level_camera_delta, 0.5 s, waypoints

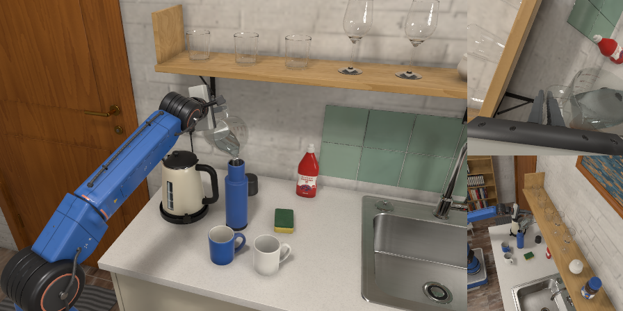R -43 447 1118, 37 28 89, 16 92 -36, 10. Camera 1751, -1 50 87, 100 1 0

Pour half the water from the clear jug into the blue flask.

R499505500496500499490
